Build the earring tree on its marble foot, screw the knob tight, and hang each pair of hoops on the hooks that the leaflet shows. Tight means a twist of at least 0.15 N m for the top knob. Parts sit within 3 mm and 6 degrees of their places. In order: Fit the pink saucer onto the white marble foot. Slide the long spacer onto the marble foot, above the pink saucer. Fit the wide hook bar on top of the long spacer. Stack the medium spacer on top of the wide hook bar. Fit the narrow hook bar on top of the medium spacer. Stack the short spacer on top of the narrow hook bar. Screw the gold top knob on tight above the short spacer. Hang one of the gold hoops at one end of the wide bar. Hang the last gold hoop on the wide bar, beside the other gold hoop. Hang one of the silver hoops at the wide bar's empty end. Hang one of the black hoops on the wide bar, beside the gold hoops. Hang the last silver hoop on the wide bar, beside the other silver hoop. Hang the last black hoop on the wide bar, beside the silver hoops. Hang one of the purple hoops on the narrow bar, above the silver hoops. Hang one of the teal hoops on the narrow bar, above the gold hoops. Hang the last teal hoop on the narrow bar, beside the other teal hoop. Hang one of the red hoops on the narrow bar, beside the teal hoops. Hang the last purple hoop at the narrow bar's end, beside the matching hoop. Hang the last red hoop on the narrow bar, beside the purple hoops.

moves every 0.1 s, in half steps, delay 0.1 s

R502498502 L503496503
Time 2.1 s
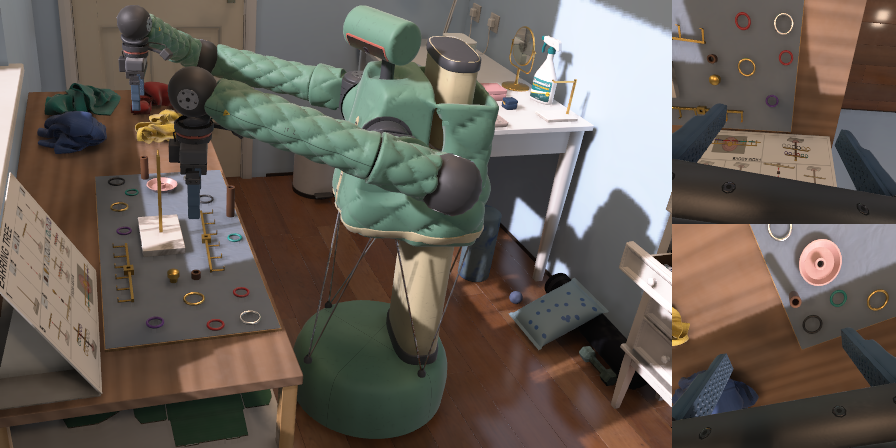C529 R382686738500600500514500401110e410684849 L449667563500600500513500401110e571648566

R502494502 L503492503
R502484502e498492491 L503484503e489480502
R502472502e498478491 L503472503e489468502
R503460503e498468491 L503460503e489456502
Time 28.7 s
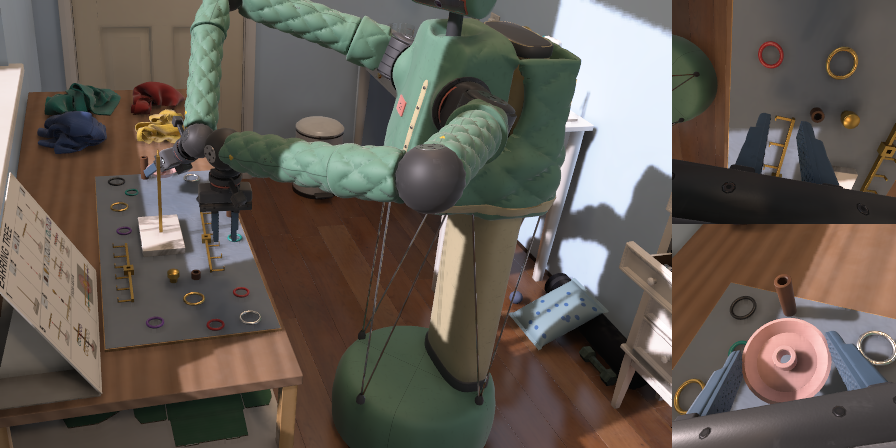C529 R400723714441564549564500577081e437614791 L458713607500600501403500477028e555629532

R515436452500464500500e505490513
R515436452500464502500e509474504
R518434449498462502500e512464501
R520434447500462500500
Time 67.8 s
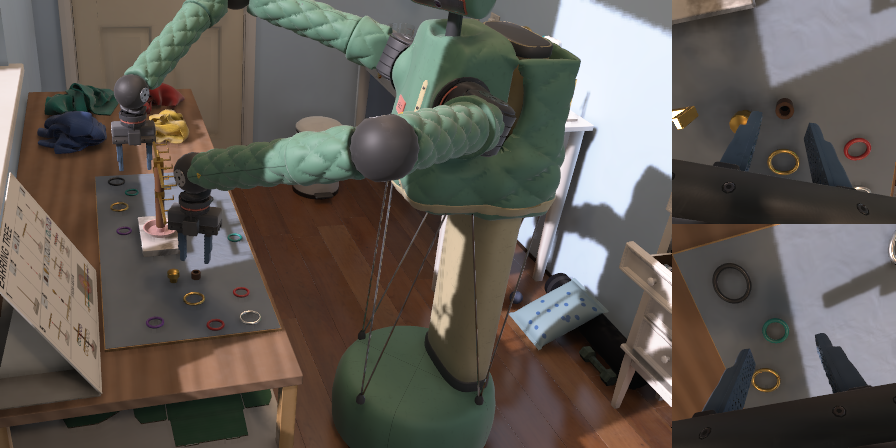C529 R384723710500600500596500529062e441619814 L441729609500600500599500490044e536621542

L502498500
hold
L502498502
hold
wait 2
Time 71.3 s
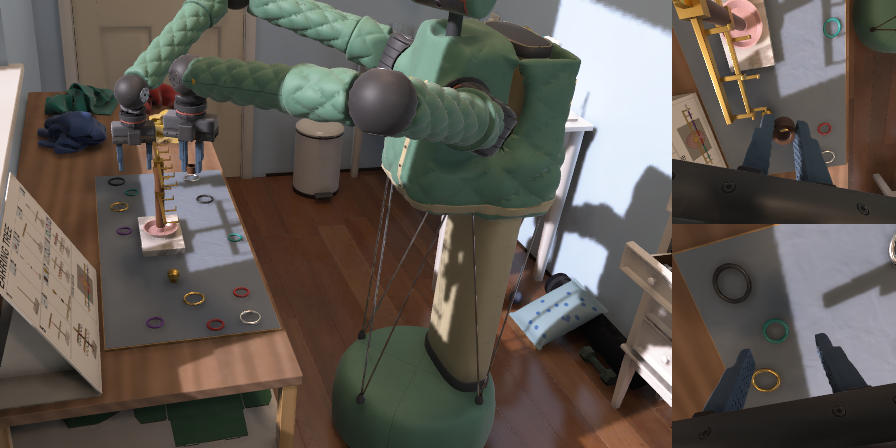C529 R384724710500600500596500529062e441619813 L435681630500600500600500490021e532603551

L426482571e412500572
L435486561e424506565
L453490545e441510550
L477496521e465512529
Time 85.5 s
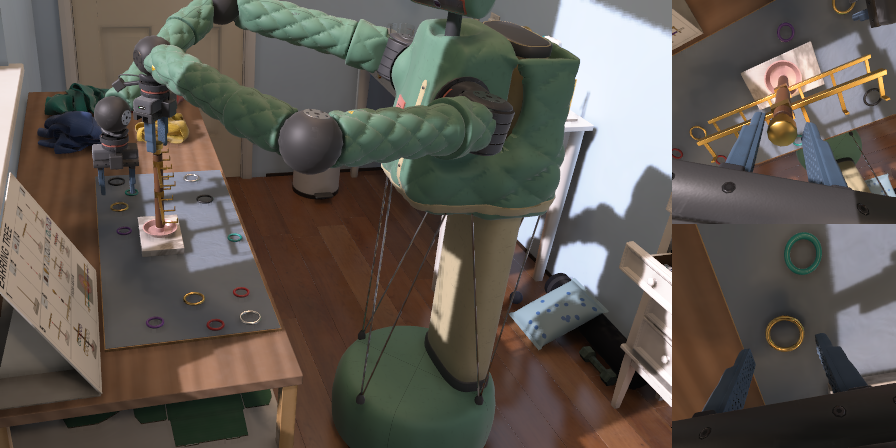C529 R378730686500600500596500529062e435624789 L413680651500600500526500597038e505630565

L502498500500392500500
L502496500500392500500e491494510
L504498501500392500500
L502496500500390500500e494492509
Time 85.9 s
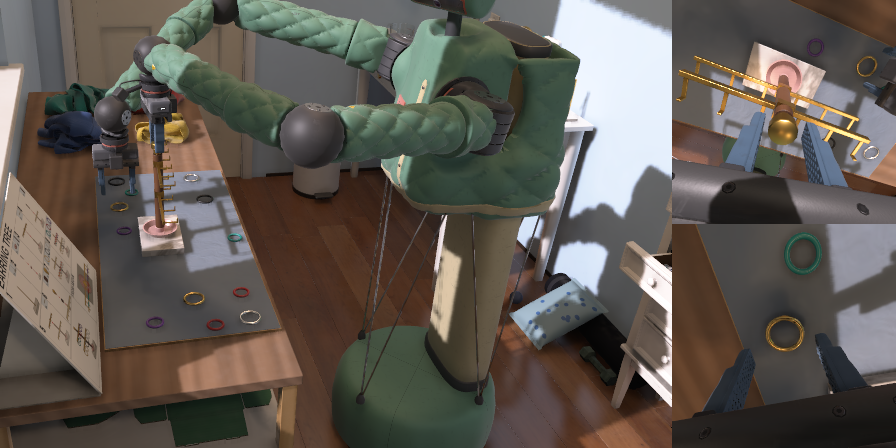C529 R378730686500600500596500529062e435624789 L413680651500600500450500587038e506627565

L502498500500392500500
L502496500500390500500e494494509
L504498501502392500500e494492509
L502496500502392500500
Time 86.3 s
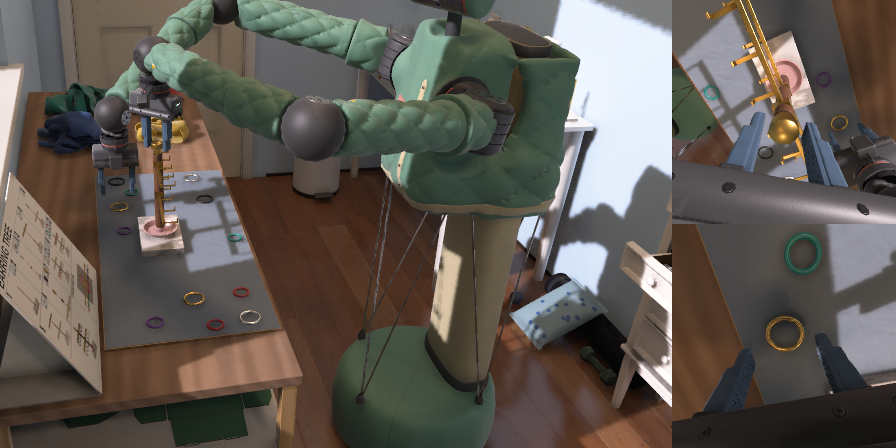C529 R378730686500600500596500529062e435624789 L413680651500600500403500523038e506624565

L502496500500392500500e491492512
L502498500500392500500
L502496500500392500500e493490511
L502496500500392500500
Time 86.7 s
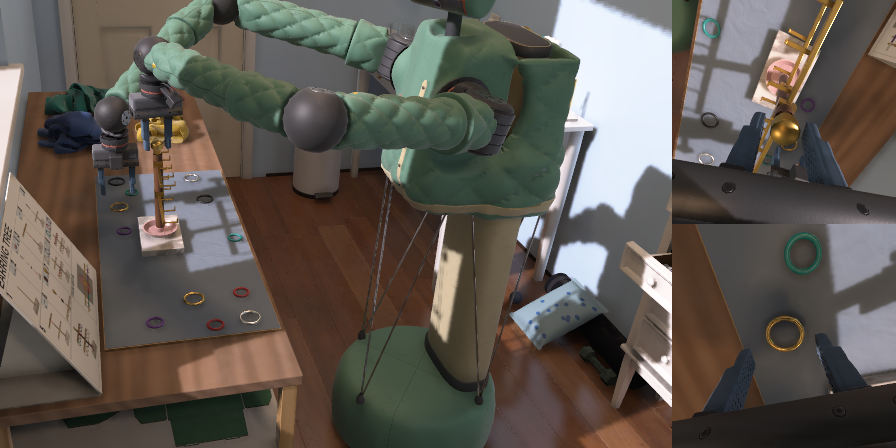C529 R378730686500600500596500529062e435624789 L413680651499600500416499446038e507620566

L502496500500392500500e493486513
L504498501502392500500
L504496501500390500500e493488513
L502496500500392500500
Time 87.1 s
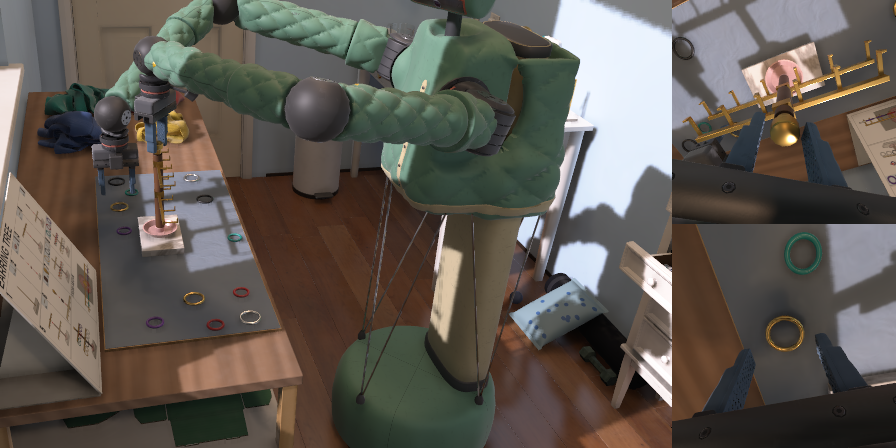C529 R378730686500600500596500529062e435624789 L413680651500600500470500404038e508615567

L502496500500392500500e490486516
L502498500502392500500
L502496500502392500500e493484515
L504498501500392500500
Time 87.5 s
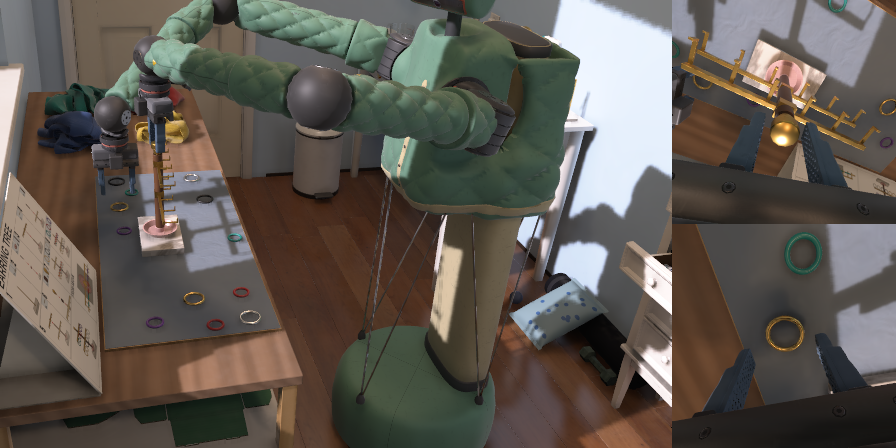C529 R378730686500600500596500529062e435624789 L413680651500600500557500418038e508610568

L502496500500392500500e492482519
L502498500500390500500
L502496498500392500500e492484517
L504496501500390500500
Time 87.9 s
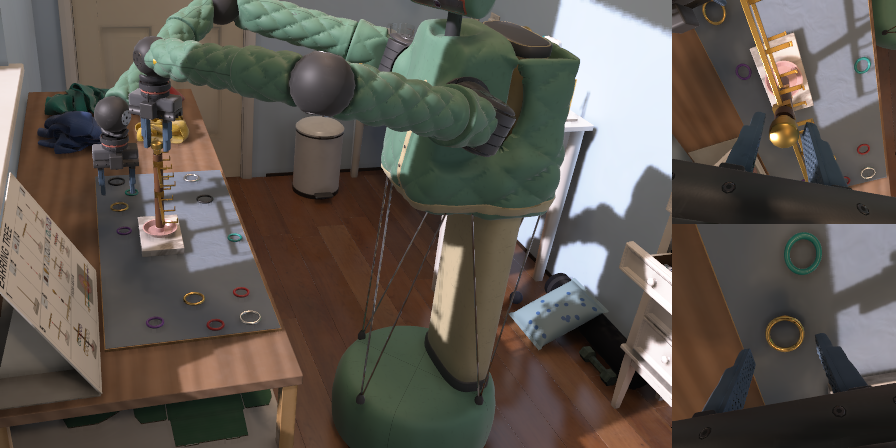C529 R378730686500600500596500529062e435624789 L413680651500600500599500483038e509604571

L504496501500414500500e492486517
L502496500500458502500
L502496500
L502498498500500500500
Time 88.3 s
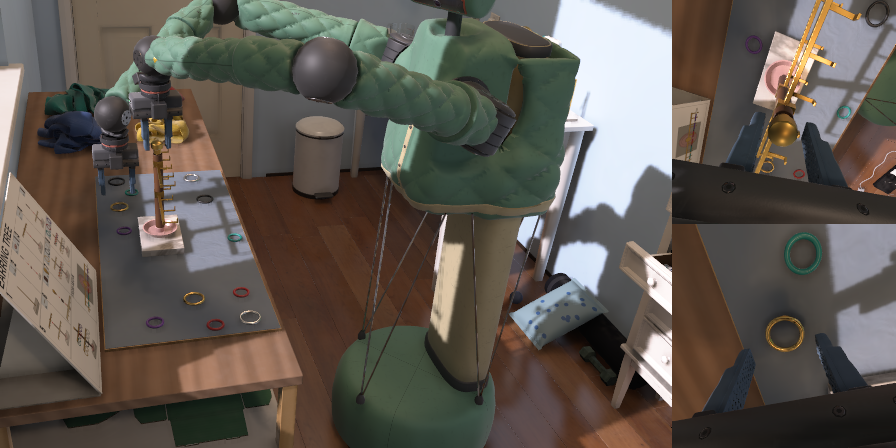C529 R378730686500600500596500529062e435624789 L413680651500600500591500541038e510599573

L502498498500500500492
hold
L504496501500500500492
L504496501500500500492
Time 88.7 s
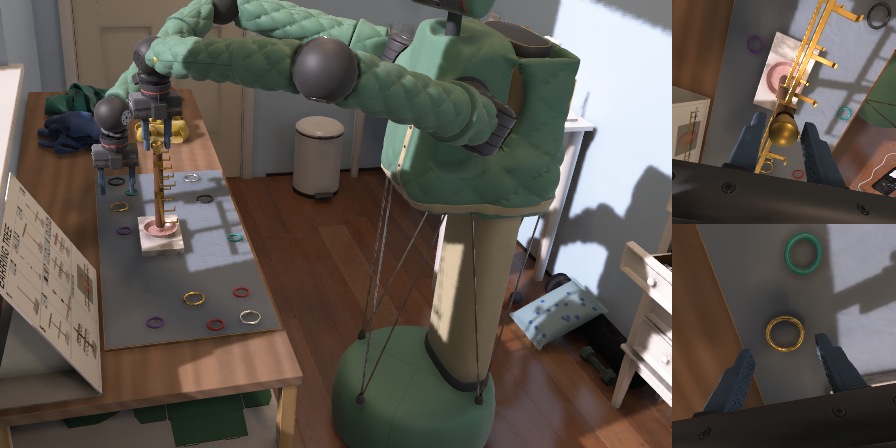C529 R378730686500600500596500529062e435624789 L413680651499600500591501542030e510599572

hold
L502496500500502500492
hold
L502498500
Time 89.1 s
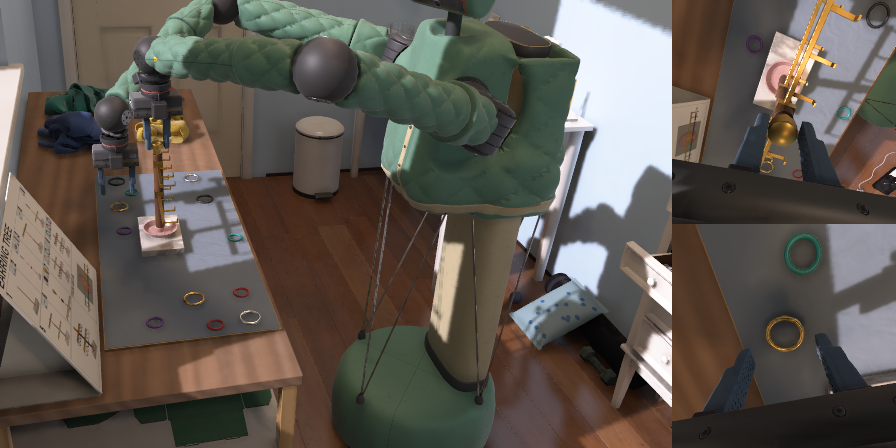C529 R378730686500600500596500529062e435624789 L413680651500600500591500541030e510599572

hold
L504498501500500500492
hold
L504498501500500500492
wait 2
L504498501500544500500
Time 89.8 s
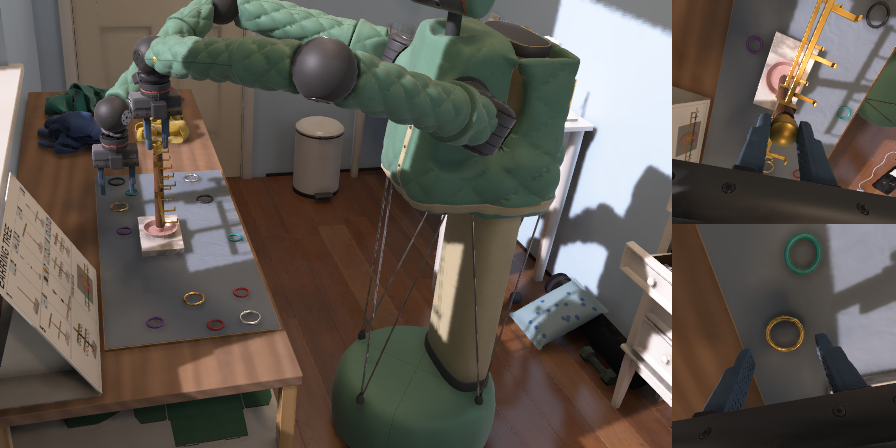C529 R378730686500600500596500529062e435624789 L413680651500600500591500541026e510599573

L504498501500588500500e485540494
L502498500500606500500
L502498500500610500500e485542494
L502498500502610500500
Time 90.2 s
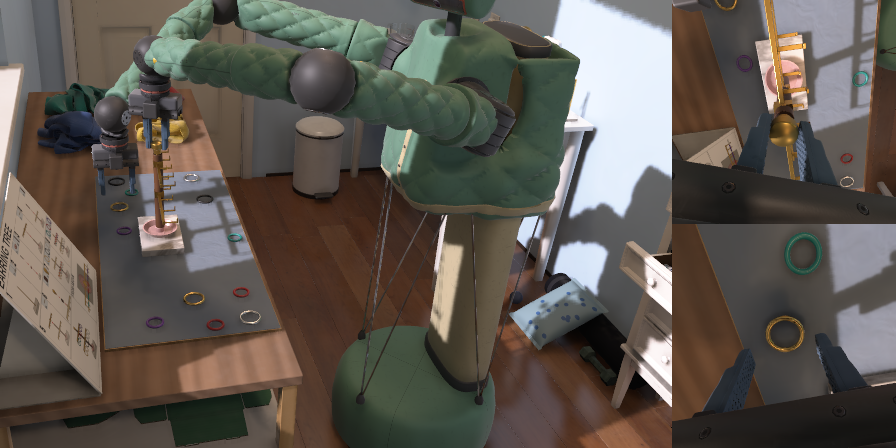C529 R378730686500600500596500529062e435624789 L413680651500600500598500481026e509604571

L502498500500610500500e484540496
L502498500500610500500
L502498500500606500500e486536499
L502498500500608500500
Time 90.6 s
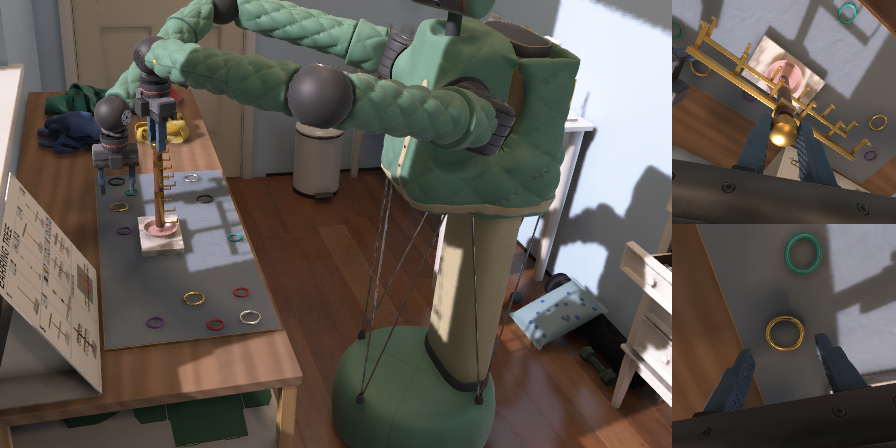C529 R378730686500600500596500529062e435624789 L413680651500600500562500422026e508610568

L502498502500610500500e485536501
L502498502500608500500
L502498502500606500500e485532503
L502498502500606500500
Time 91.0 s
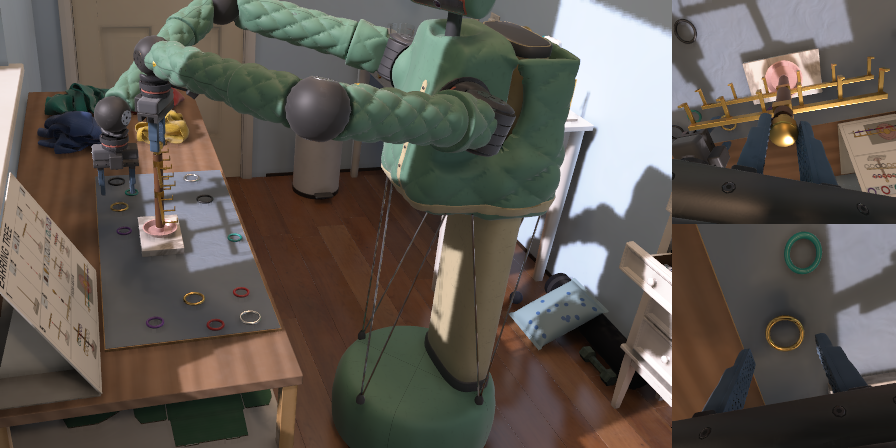C529 R378730686500600500596500529062e435624789 L413680651500600500477500403026e508615567

L502498502500608500500e487530503
L502498502500610500500
L501498504500610500500e487530505
L501498504500610500500
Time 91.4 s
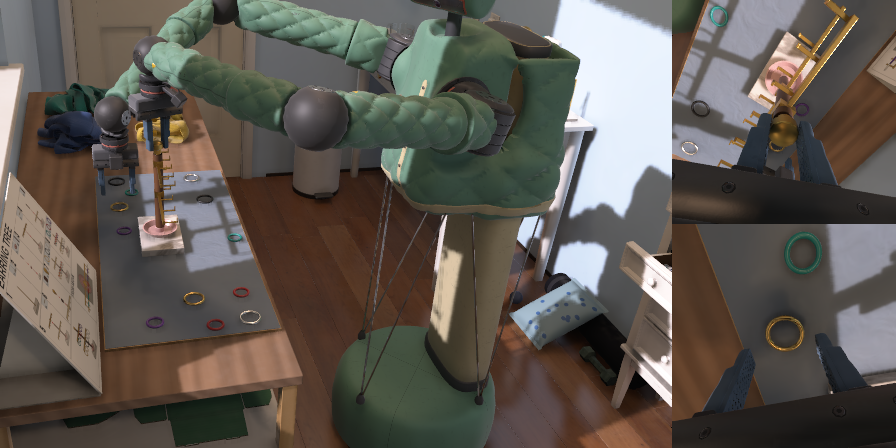C529 R378730686500600500596500529062e435624789 L413680651500600500414500449026e507619566

L503498505500608500500e487530505
L503498505502606500500
L503498503502608500500e487528505
L503498503500610500500
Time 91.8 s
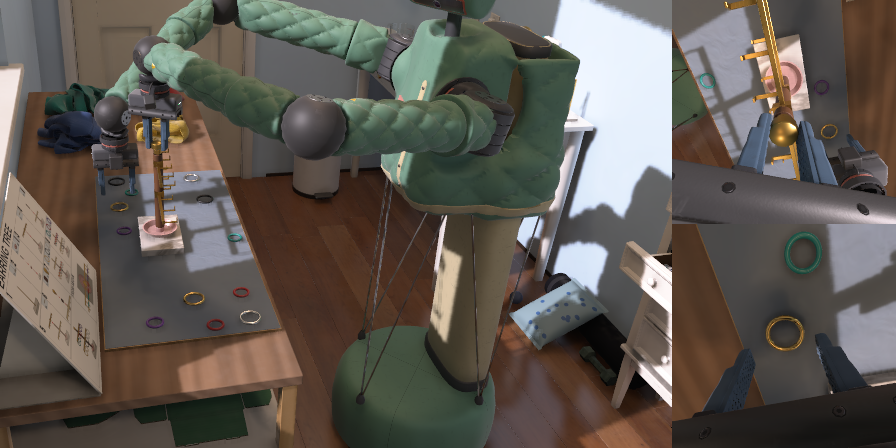C529 R378730686500600500596500529062e435624789 L413680651500600500403500526026e506623565

L503498505500608500500e488524506
L503498505500610500500
L503498503500610500500e488526506
L503498503500608498500
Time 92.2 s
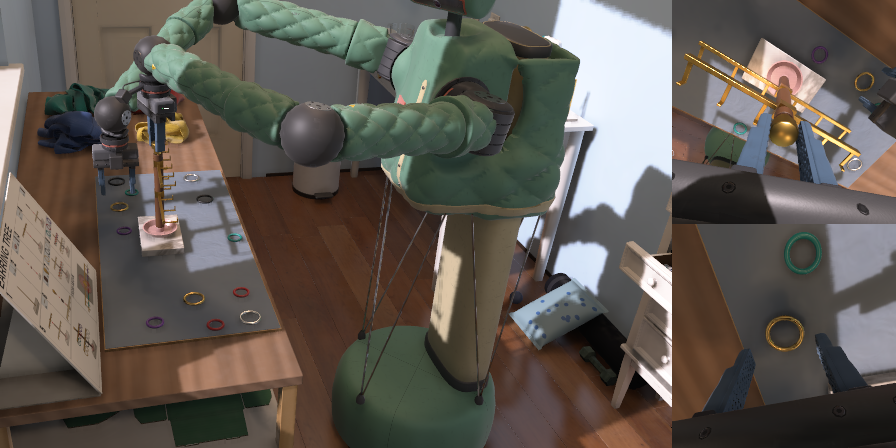C529 R378730686500600500596500529062e435624789 L413680651499600500452500588026e506627565

L503498503500608498500e488522508
L503498503500608500500
L503498503500602500512e488522508
L504498501500564500500
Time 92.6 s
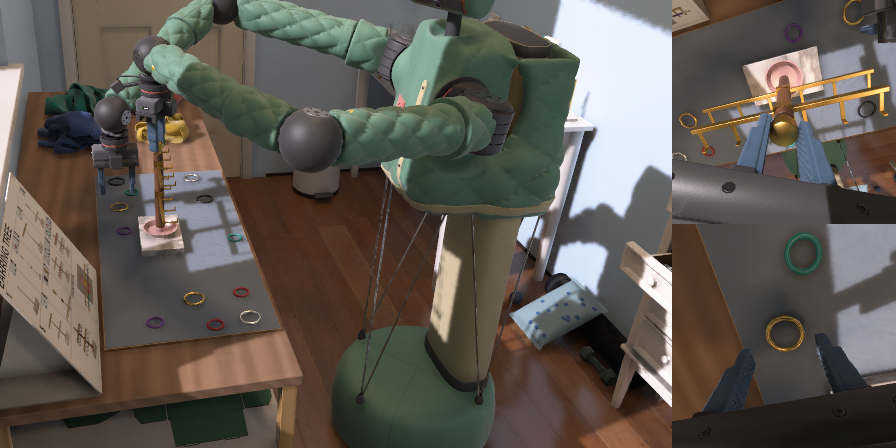C529 R378730686500600500596500529062e435624789 L413680651500600500529500596026e505630565

hold
L504498501500504500500
hold
hold
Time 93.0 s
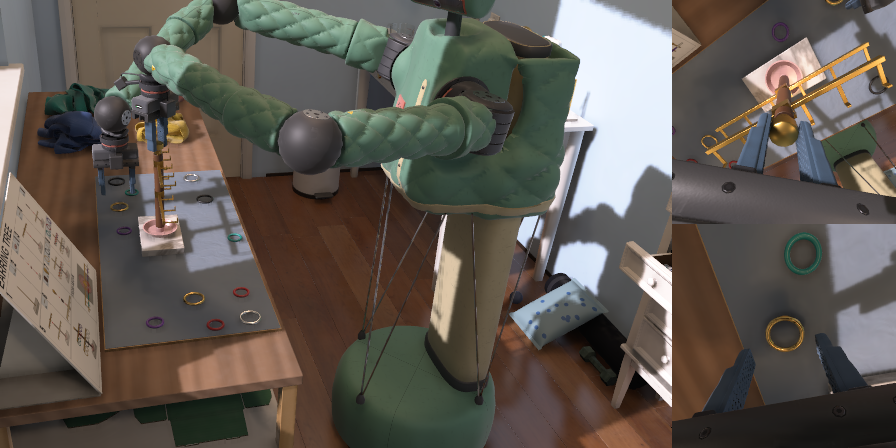C529 R378730686500600500596500529062e435624789 L413680651500600500547501588027e505630565

hold
hold
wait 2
L502498500500456500500
L502498500502410500500e494498507
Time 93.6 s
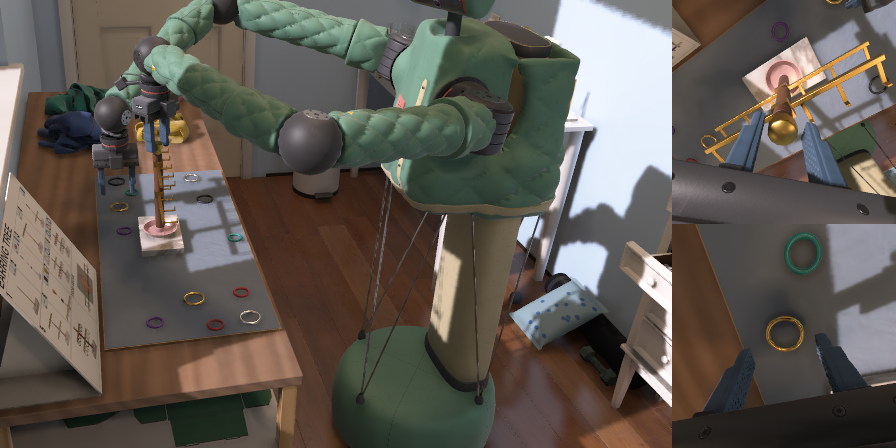C529 R378730686500600500596500529062e435624789 L413680651500600500544500590038e505631565

L502496500502394500500
L502494500500392500500e491494510
L502496500500390500500
L502496500500390500500e491494510
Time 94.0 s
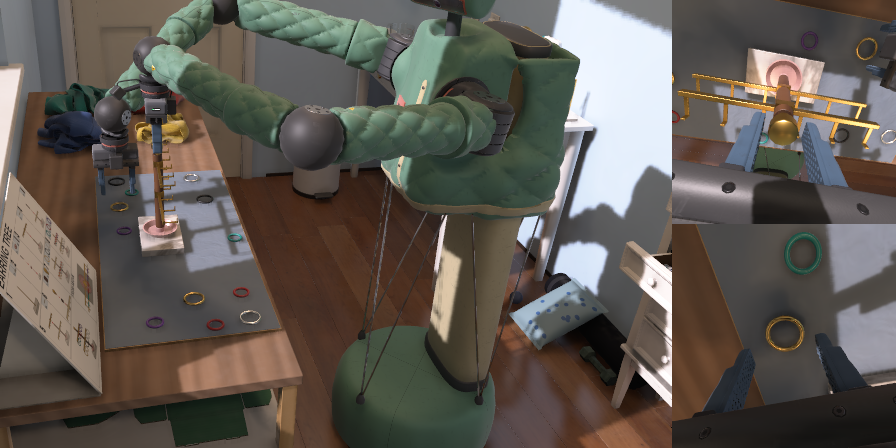C529 R378730686500600500596500529062e435624789 L413680651500600500467500594038e506628565

L504498501500392500500
L502498500500392500500e491490512
L502498500500390500500
L502494500500394500500e491490512
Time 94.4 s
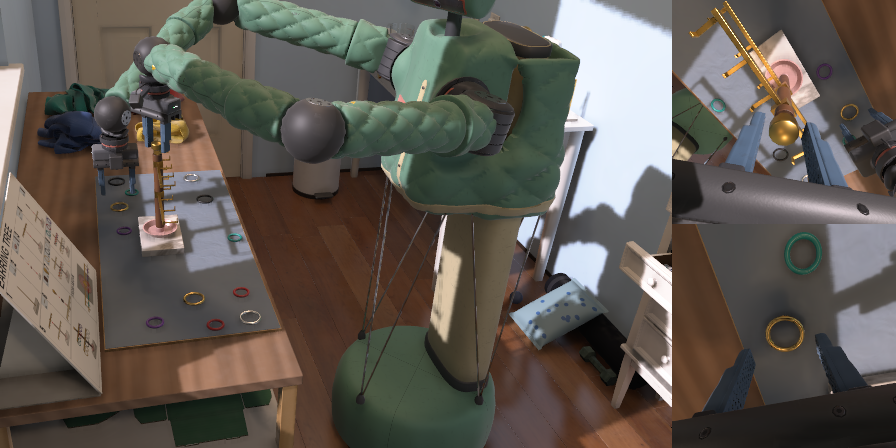C529 R378730686500600500596500529062e435624789 L412681651500600500409500542038e506625565

L504498501500390500500
L502496500500390500500e491496510
L502498500500392500500e491492512
L502496500500392500500
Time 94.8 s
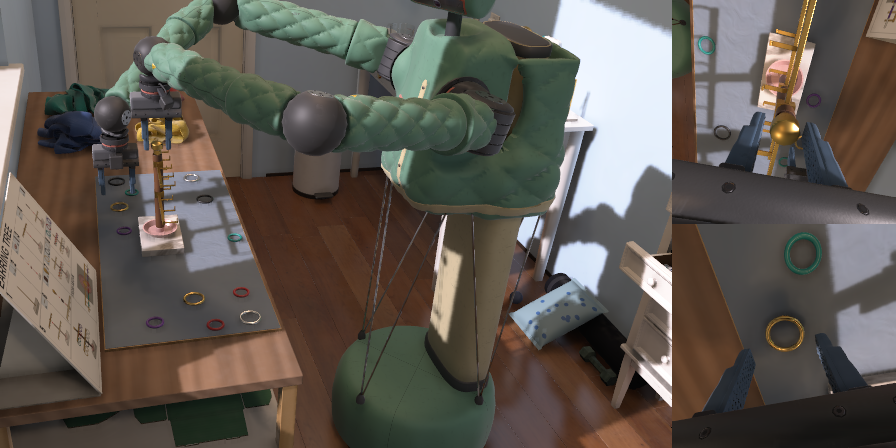C529 R378730686500600500596500529062e435624789 L413681651500600500407500464038e506622566

L504496501500390500500e493490511
L504496501502392500500
L502496500502390500500e493490511
L502498498500392500500
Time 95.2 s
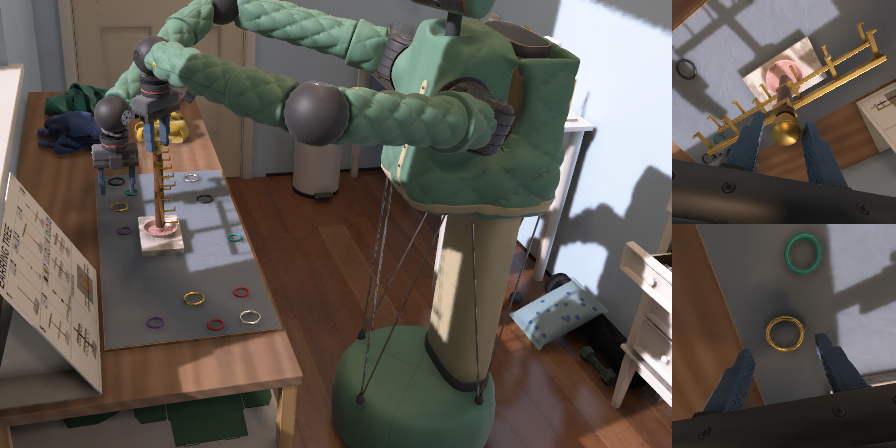C529 R378730686500600500596500529062e435624789 L413680651500600500452500412038e507617566

L502496500500390500500e491488514
L502496502500392500500
L502498500500390500500e493486515
L504496501500392500500
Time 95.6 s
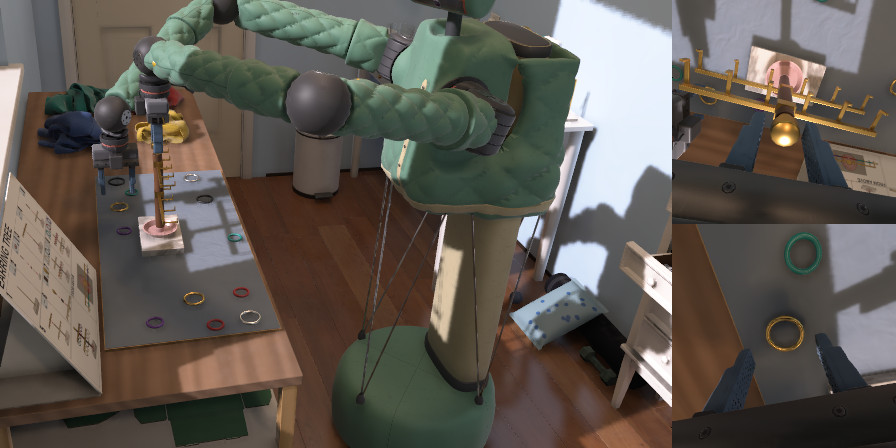C529 R378730686500600500596500529062e435624789 L413681651500600500539500408038e508613568

L504496501500392500500e493484515
L502496500500392500500
L502496498500392500500e492484517
L502498500502390500500
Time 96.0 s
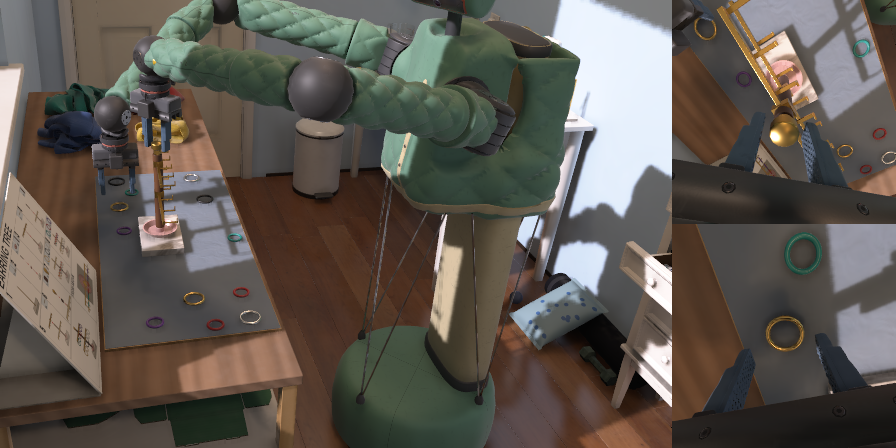C529 R378730686500600500596500529062e435624789 L413680651500600500594500465038e508607569

L502496500500392502500e494482517
L502496500500400500500
L504496501500438500500
L502498500500476500500
